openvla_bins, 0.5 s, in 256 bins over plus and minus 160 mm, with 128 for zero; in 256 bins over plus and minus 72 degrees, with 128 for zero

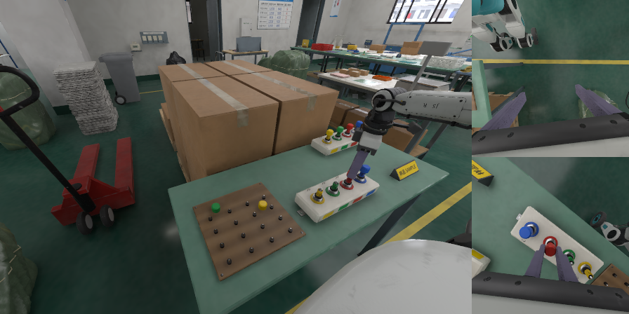R 414 53 648, 0 81 59, -57 48 -66, 28. L -479 199 146, 0 81 59, -82 34 -46, 128. Base. Camera 528, 0 -81 -59

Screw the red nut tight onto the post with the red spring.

127 128 128 128 113 117 85 128 128 128 128 128 128 255 128 128 128
